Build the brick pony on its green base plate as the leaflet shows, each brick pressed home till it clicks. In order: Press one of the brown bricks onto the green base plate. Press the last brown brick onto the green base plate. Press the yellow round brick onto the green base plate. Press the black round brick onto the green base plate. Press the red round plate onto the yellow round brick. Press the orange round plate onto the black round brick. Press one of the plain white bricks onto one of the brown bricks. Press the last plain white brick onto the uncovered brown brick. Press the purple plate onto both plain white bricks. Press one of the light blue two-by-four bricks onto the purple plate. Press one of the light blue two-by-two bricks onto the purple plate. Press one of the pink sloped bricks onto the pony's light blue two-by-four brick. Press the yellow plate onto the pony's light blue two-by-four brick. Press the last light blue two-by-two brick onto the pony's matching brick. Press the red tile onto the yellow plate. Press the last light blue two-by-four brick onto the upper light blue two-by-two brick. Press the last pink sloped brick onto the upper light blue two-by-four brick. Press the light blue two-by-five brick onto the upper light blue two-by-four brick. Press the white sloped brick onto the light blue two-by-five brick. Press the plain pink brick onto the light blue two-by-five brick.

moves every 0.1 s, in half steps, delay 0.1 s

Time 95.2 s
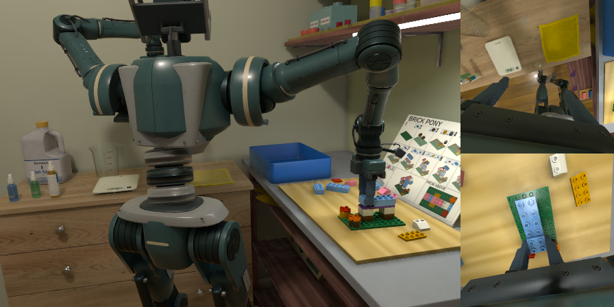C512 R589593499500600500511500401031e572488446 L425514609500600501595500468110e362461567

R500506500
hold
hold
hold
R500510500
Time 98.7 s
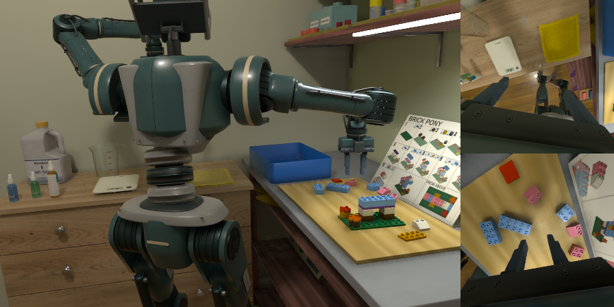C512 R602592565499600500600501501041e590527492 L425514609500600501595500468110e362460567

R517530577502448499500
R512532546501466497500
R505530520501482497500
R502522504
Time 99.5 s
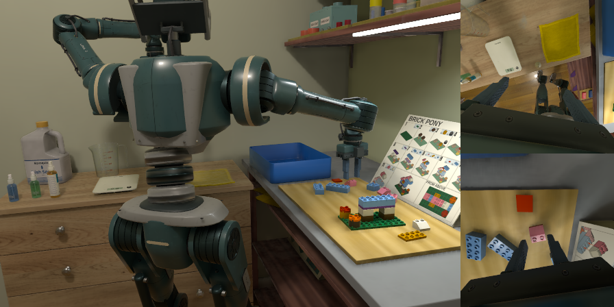C512 R605601582500600500592500539041e586533510 L425514609500600501595500468110e362461567

R504524498
R504544500500502500500
R503540501
R501518502
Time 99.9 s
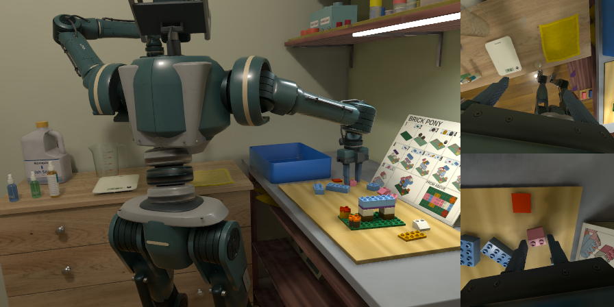C512 R606606582500600500592500538041e585535511 L425514609500600501595500468110e362461567

hold
hold
hold
R500500500501500502460
hold
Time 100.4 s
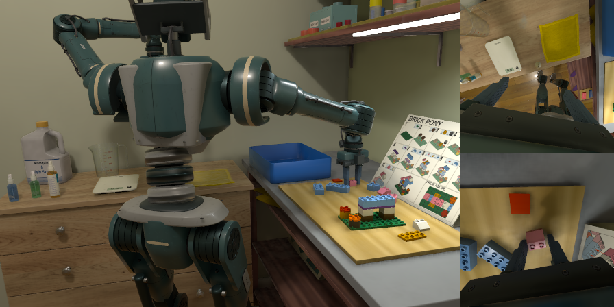C512 R606608582500600500592500538041e585536512 L425514609500600501595500468110e362461567

R500500500500500500500
hold
R500500500
hold
R500492500
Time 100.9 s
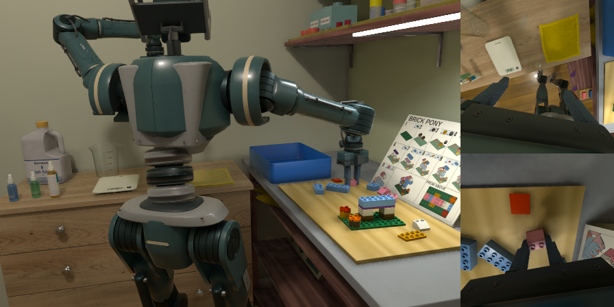C512 R606607582500600500592500538031e585536512 L425514609500600501595500468110e362461567

R500478500
R500462487500510500500
R500452464500530500500
R502452438500548500500
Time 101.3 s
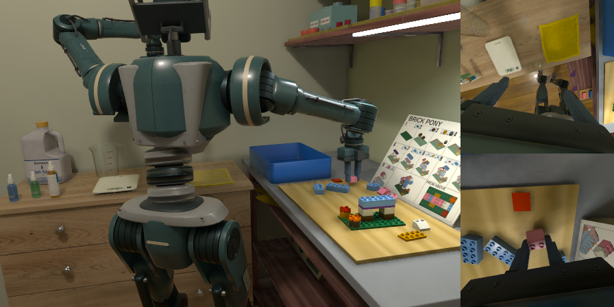C512 R606602580500600500594500533031e586534510 L425514609500600501595500468110e362461567

R501460414500560500500
R499468402500564500500
R499472397498566501500
R500474399498568501500
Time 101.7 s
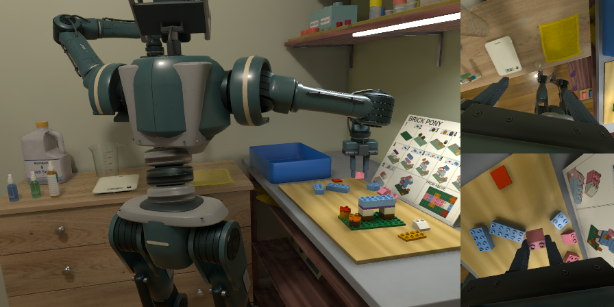C512 R606594562501600500600499491031e590527492 L425514609500600501595500468110e362461567

R502476398500568500500
R501478396500566500500
R499478397501566502500
R499476397501568502500
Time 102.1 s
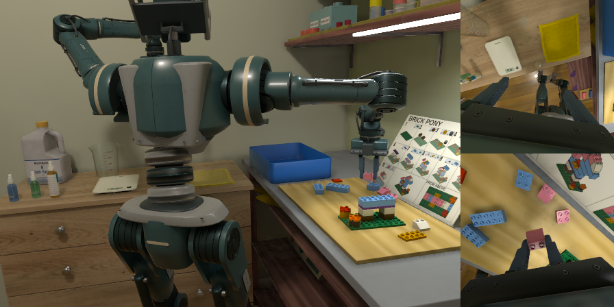C512 R606589540501600500584500445031e589514473 L425514609500600501595500468110e362461567

R501476396498568501500e467432430
R501478396498566501500e460440430
R499482397500566500500e455440438
R499488402500564500500e456444448
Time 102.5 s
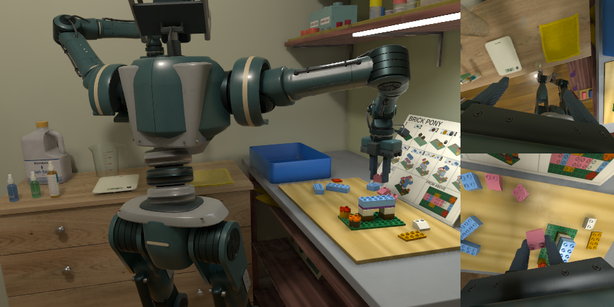C512 R607584518500600501548501412031e582500457 L425514609500600501595500468110e362461567

R500496412498556501500e462456461
R501506436498542501500e474472475
R501520466500524500500e491492491
R500524487
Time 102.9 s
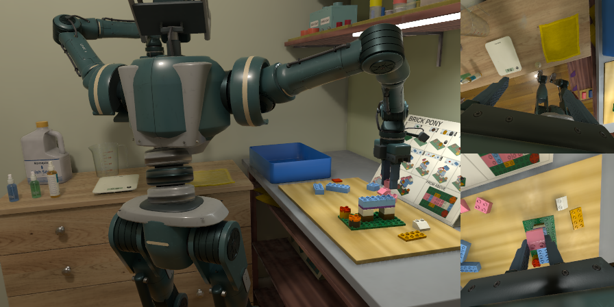C512 R607584502500600500513500401031e574490448 L425514609500600501595500468110e362461567

R501516497
R500508500498500501500
hold
hold
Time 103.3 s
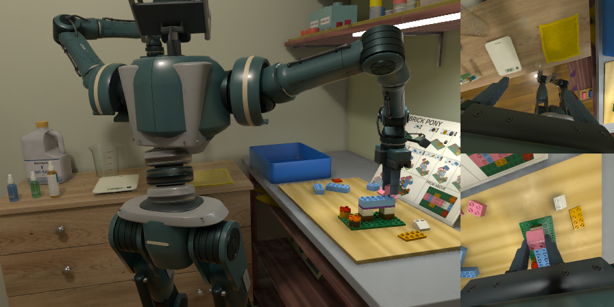C512 R607587502500600500511500401031e574491448 L425514609500600501595500468110e362461567

hold
R502506499
R502512499500502500500
R502514499
R500510500
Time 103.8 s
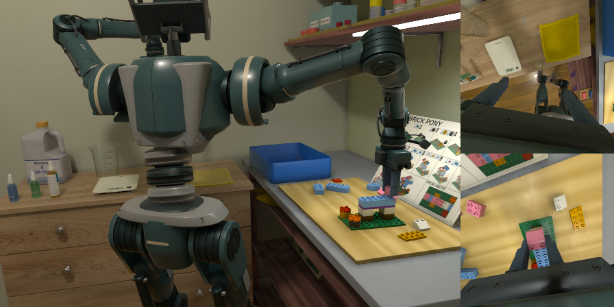C512 R607588501499600500511500401031e575491449 L425514609500600501595500468110e362461567

hold
hold
hold
R500508500502500499500
R500514500
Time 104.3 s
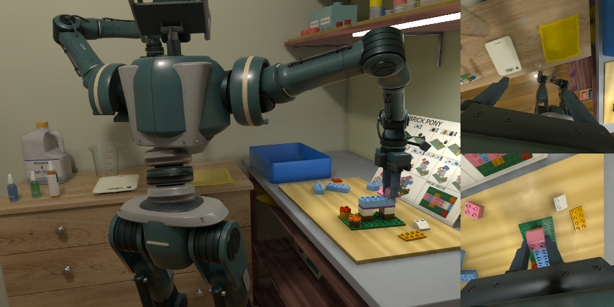C512 R607589501500600500510500401031e575491449 L425514609500600501595500468110e362461567

R500514500502500499500
hold
R500506500
R500500500
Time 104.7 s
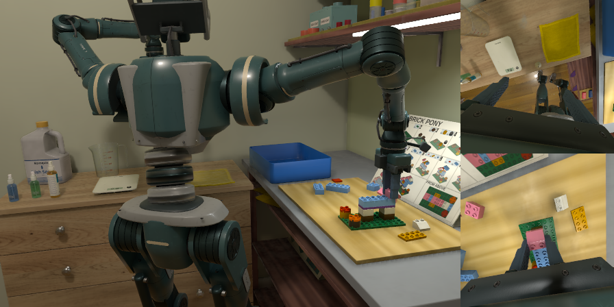C512 R607590501501600501510501401031e575491449 L425514609500600501595500468110e362461567

hold
hold
hold
R500500500500500500540
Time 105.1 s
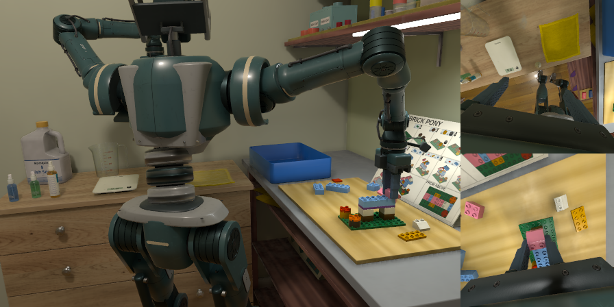C512 R607590501500600501510501401031e575491449 L425514609500600501595500468110e362461567

R500500500500500500540
R500500500500500500538
hold
hold
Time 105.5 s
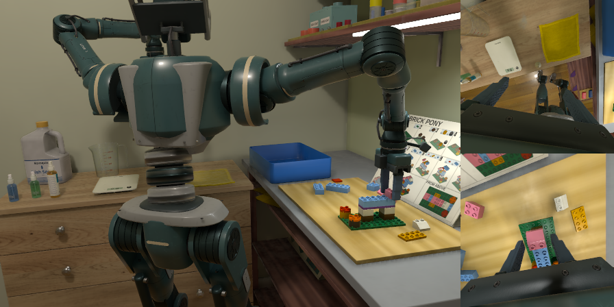C512 R607590501500600501510501401058e575491449 L425514609500600501595500468110e362461567

hold
hold
hold
R500490500
R500474500
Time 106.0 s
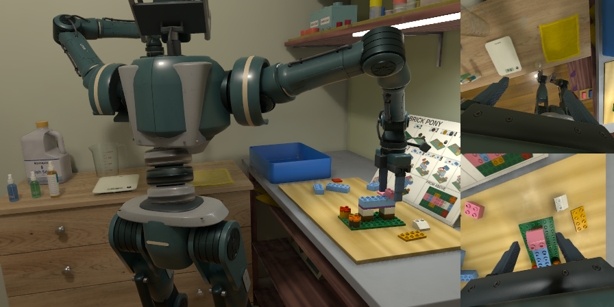C512 R607590501500600501510501401073e575491449 L425514609500600501595500468110e362461567

R502462490500514500500
R502458472500536500500
R503468449499558498500
R507482429498572501500e464474473
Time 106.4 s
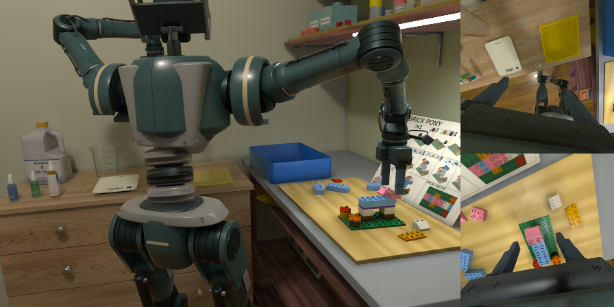C512 R607583499501600501499501400073e572488446 L425514609500600501595500468110e362461567

R509500419498580501500e468480476
R508514418500582500500e475486481
R505530426500582500500
R506548436498582501500
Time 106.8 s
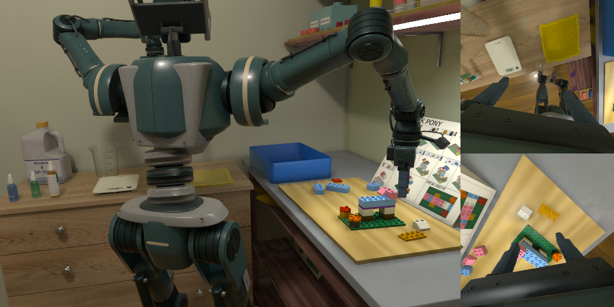C512 R609583483501600501446501416073e565483441 L425514609500600501595500468110e362461567

R503562453498578501500
R502564472498570501500
R500556487499552498500e527524518
R500542496499530498500
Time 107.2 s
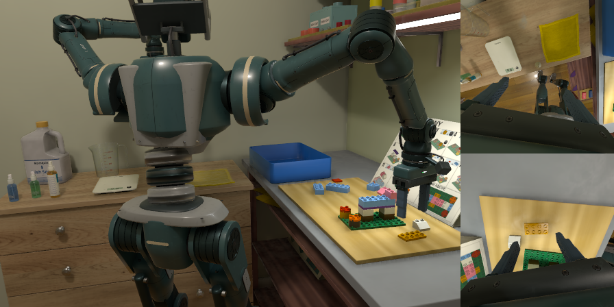C512 R610594473500600500409500458073e568484444 L425514609500600501595500468110e362461567

R500528500500514500500
R500516500
hold
R500502500
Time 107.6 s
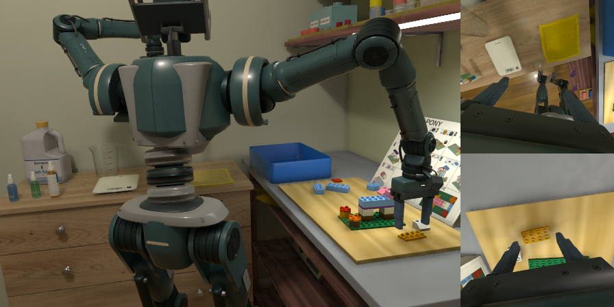C512 R610601472500600500404500472073e571488446 L425514609500600501595500468110e362461567

hold
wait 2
R503516501
R505532502500498500500
R504534503
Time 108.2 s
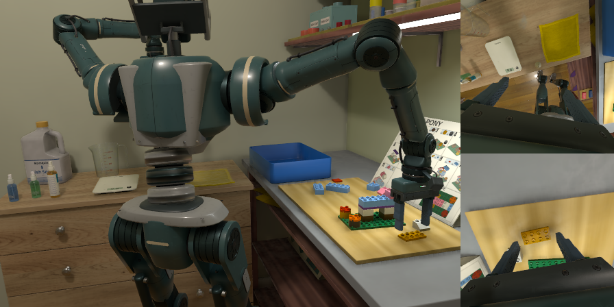C512 R610602472500600500404500472073e572488446 L425514609500600501595500468110e362461567

R503524501
R499516498
R500508500
R500504500
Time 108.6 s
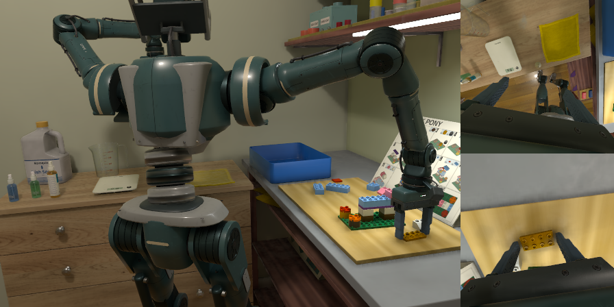C512 R611608473500600500404500471073e575492448 L425514609500600501595500468110e362461567

hold
hold
hold
R500500500500500500460
R500500500500500500460
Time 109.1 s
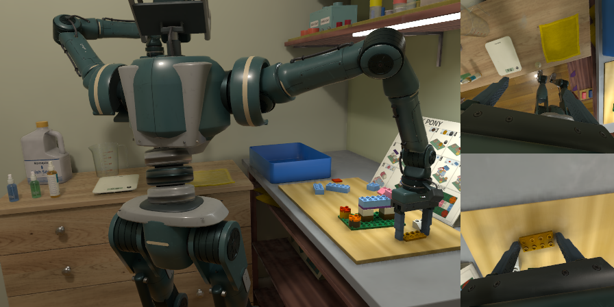C512 R611609473500600500404500471073e575492449 L425514609500600501595500468110e362461567

R500500500500500500460
R500500500500500500490
R500490500500500500490
R500474500500498500490
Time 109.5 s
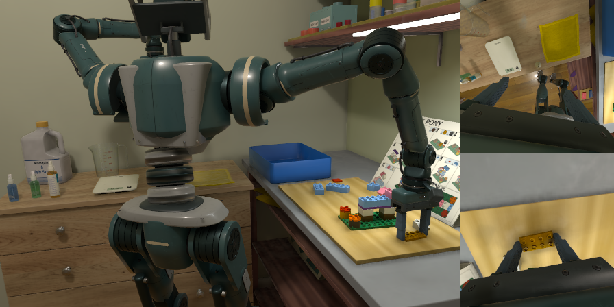C512 R611609473500600500404500471063e575492449 L425514609500600501595500468110e362461567

R499454503500486500500
R498438505500464500500e469472473
R495424512500442500500e462472470
R488416524501426502500e458470470
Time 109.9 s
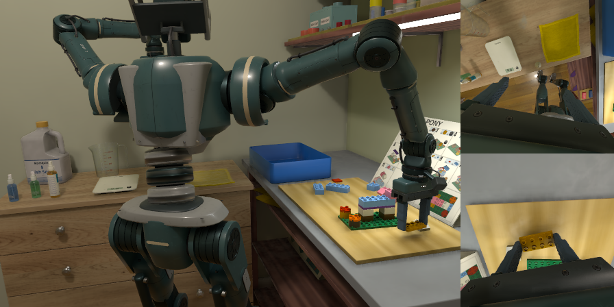C512 R610600473500600500409500460063e571487445 L425514609500600501595500468110e362461567

R479420542501420502500e468476480
R473436561501420502500e478480487
R466456575500418500500e496492500
R459478583501418502500e512504510
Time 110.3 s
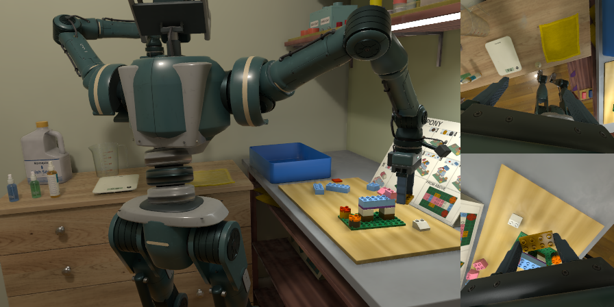C512 R606584481500600500444500417063e564482441 L425514609500600501595500468110e362461567

R460500581501424502500e526518516
R465522569501432502500
R477532548503448501500
R488534524502468499500
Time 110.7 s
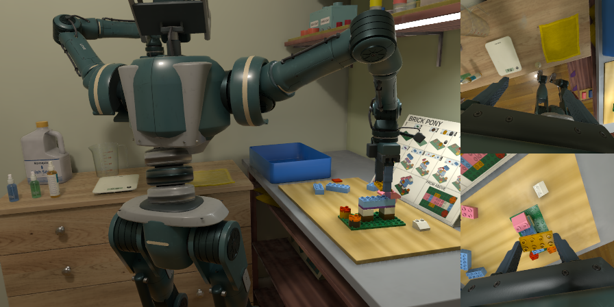C512 R598582497500600500496500400063e569485444 L425514609500600501595500468110e362460567

R495528507500486500500
R498516501
R502508499
hold
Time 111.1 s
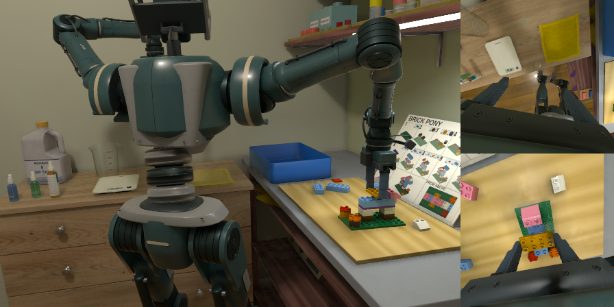C512 R597588501500600500511500401063e572487447 L425514609500600501595500468110e362461567

hold
hold
R502504499501500497500
R504508498
R504510498501500497500
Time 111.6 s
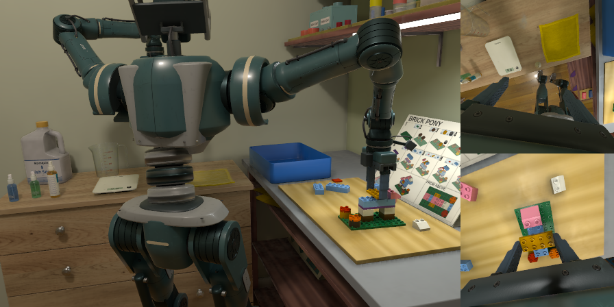C512 R597589500501600500511500401063e572487447 L425514609500600501595500468110e362461567

R503508501
hold
R500504500
hold
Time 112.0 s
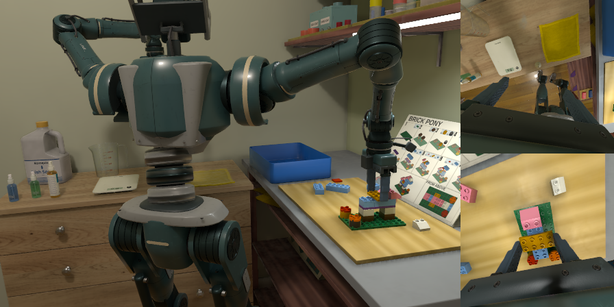C512 R597590500502600500511500401063e573488447 L425514609500600501595500468110e362461567

hold
R500512500
R500518500
R500520500
R500518500
R500510500
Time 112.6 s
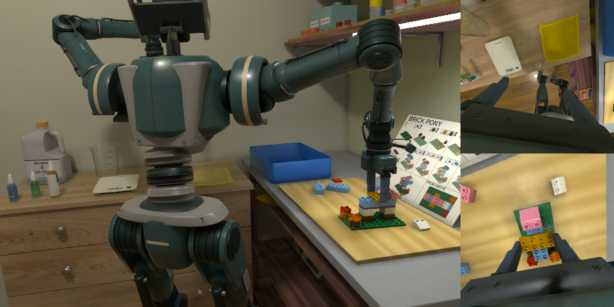C512 R597591500502600500511500401063e573488448 L425514609500600501595500468110e362460567

R500502500
R500500500
hold
hold
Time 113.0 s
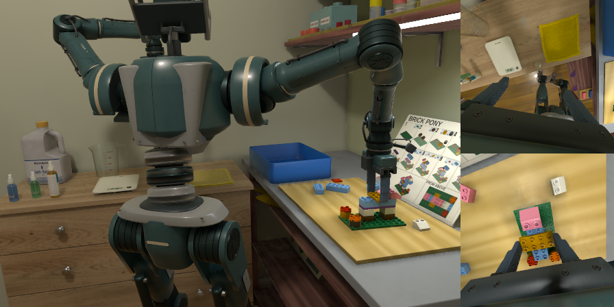C512 R597591500502600500511500401063e573488448 L425514609500600501595500468110e362461567

hold
R501500502500500500510
R500500500500500500509
R500500500
hold
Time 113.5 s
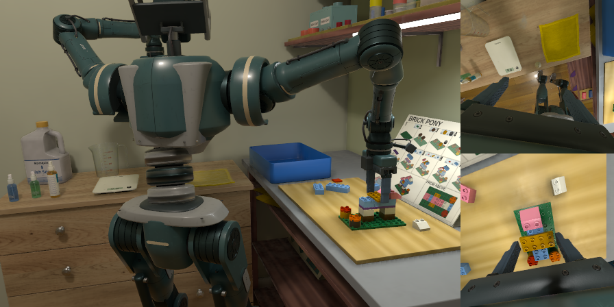C512 R598591500502600500511500401073e573488448 L425514609500600501595500468110e362461567

R500496500
R501484502
R501472502
R500476500
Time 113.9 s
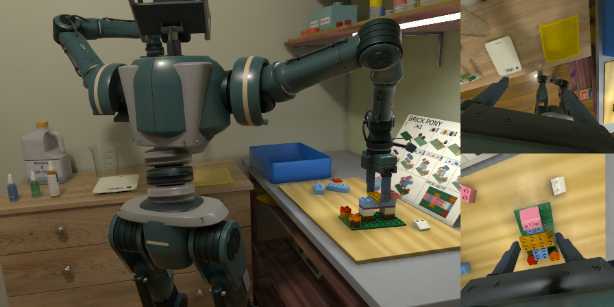C512 R598590500502600500511500401072e572487447 L425514609500600501595500468110e362461567

hold
hold
hold
hold
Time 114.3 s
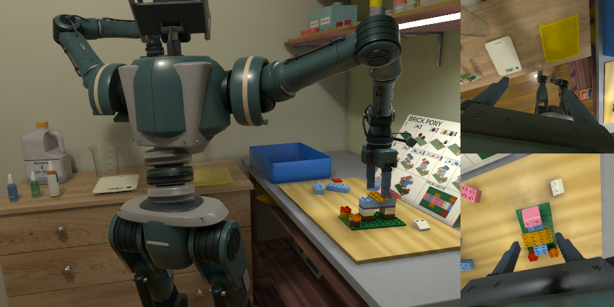C512 R598586500502600500511500401072e571486446 L425514609500600501595500468110e362461567

hold
R506478521501496497469
R517460547501490497500
R527470576502486495500
R533496596502484495500e549556544
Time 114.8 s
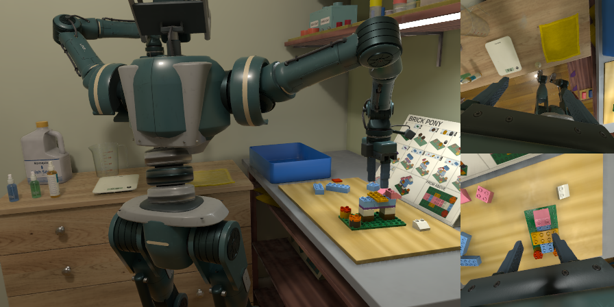C512 R600581507503600501516500401054e572486447 L425514609500600501595500468110e362461567

R537514604502482495500
R537522604502482495500
R536526603501482493500
R535526604501484493500
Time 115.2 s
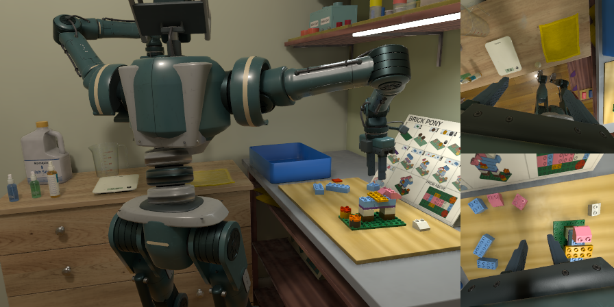C512 R607584528507600502528500404041e583499458 L425514609500600501595500468110e362461567

R535526604502484495500
R537526604504482494500
R537528604504482494500
R535530601504482494500
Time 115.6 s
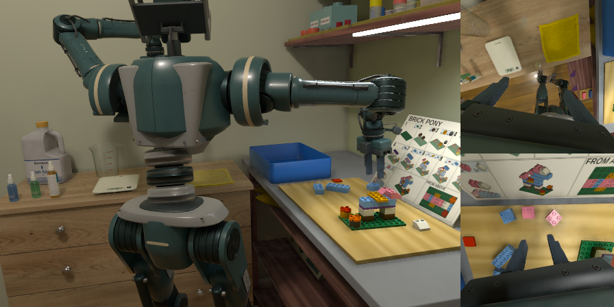C512 R615589550510599505540500408041e589516475 L425514609500600501595500468110e362461567

R530534590504484494500
R525538572502486495500
R518536545502490495500e495524547
R510530520
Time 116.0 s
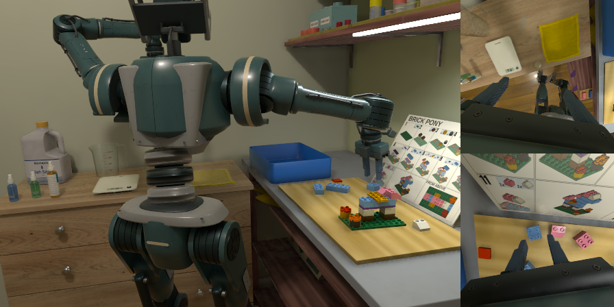C512 R620597567512599507550500413041e589529492 L425514609500600501595500468110e362461567

R504520504
R500512500
hold
hold
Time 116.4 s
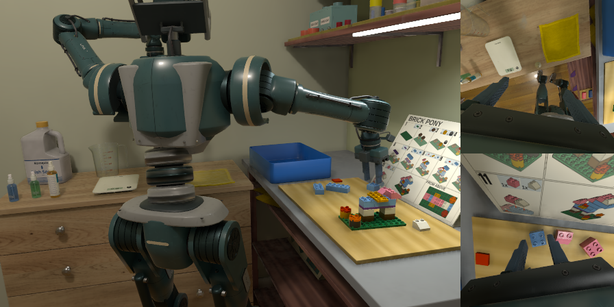C512 R621601569514599508550500414041e589531495 L425514609500600501595500468110e362461567

hold
R502524499
R502544499
R502538499
R501518502
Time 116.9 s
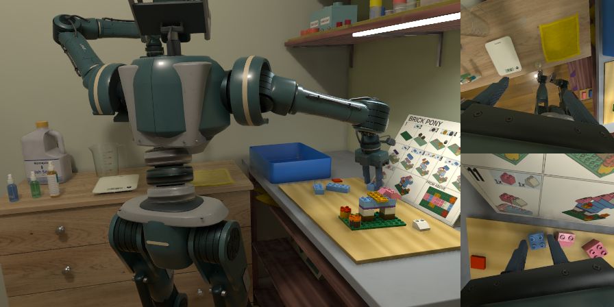C512 R621605569514599508550500414041e588533496 L425514609500600501595500468110e362461567

hold
hold
hold
R500500500500500500460
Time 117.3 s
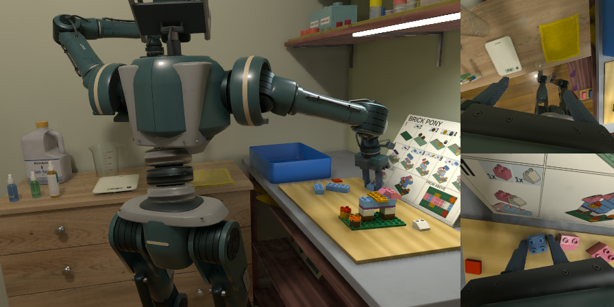C512 R621607569514599508550500414041e588534497 L425514609500600501595500468110e362461567

hold
hold
hold
hold
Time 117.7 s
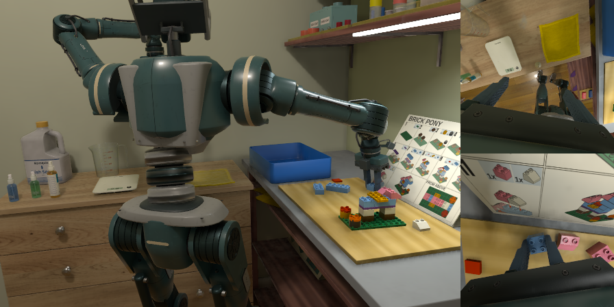C512 R621607569514599508550500414031e588534497 L425514609500600501595500468110e362461567

hold
R499490498
R501474497
R495458485500502500500
R481450463500508500500
R469450435500514500500
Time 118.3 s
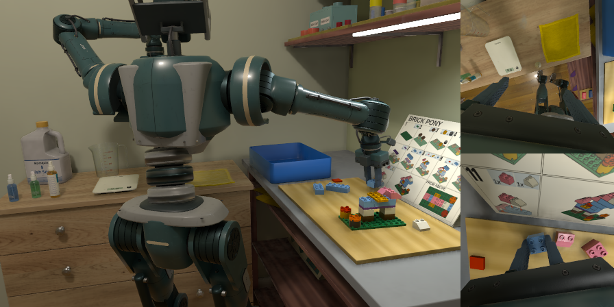C512 R621603568514599508550500413031e589532494 L425514609500600501595500468110e362461567

R460456413501516502500
R455462402499516503500
R450466397499518503500
R450470397498518501500
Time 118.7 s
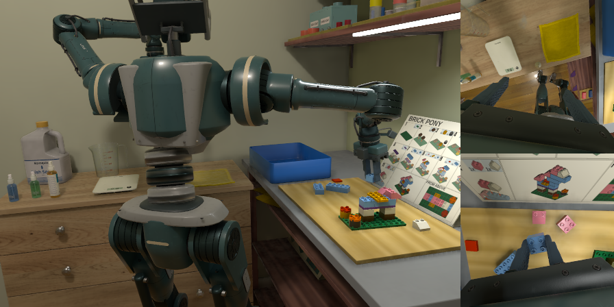C512 R613593551515599507541500409031e589519477 L425514609500600501595500468110e362461567

R449470396500518500500
R449472396499518503500e461414423
R451470395499518503500
R452472397501518502500
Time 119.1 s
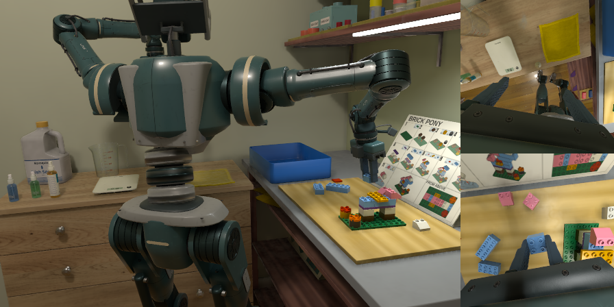C512 R603587530516599505529500404031e584500460 L425514609500600501595500468110e362461567

R452476397500518500500
R452484401498516501500
R457498412498514501500
R470514437500512500500
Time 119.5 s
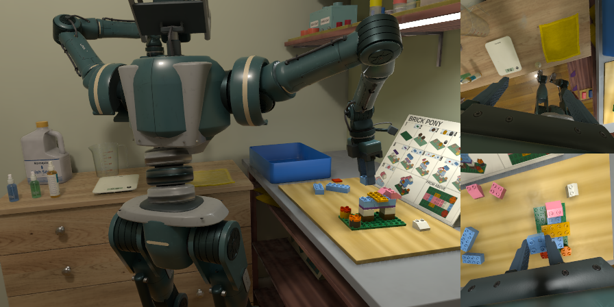C512 R593582508516599503516500401031e571484447 L425514609500600501595500468110e362461567

R484526468
R495526489
R499518498498500501500
R500508500
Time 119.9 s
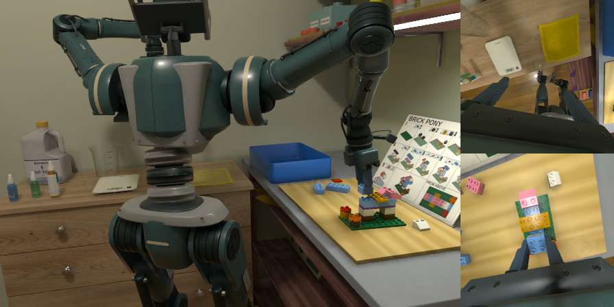C512 R589586499516599502511500401031e567480445 L425514609500600501595500468110e362461567

hold
hold
R504508498
R506516499500502500500
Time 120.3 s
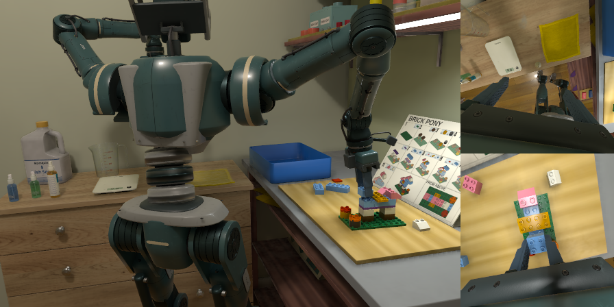C512 R589587499516599501511500401031e568481446 L425514609500600501595500468110e362461567

R506516499
R504510500
R502508499
R502512499
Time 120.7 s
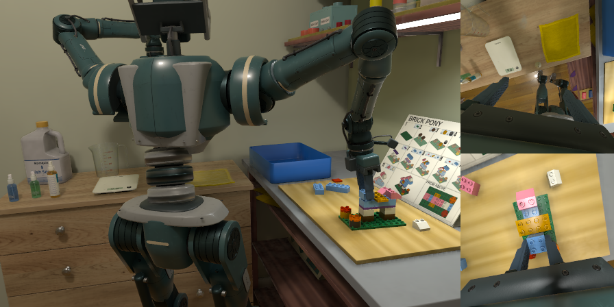C512 R590589499516599501510500401031e570482446 L425514609500600501595500468110e362460567

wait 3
R502504499
R500496500
hold
hold
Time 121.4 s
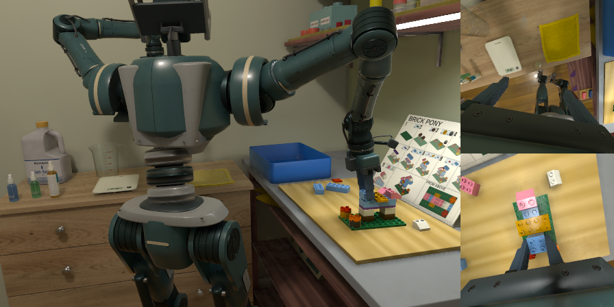C512 R590589499516599501510500401031e569482446 L425514609500600501595500468110e362461567

R500500500500498500500
R503502501
R503506501
R500506500
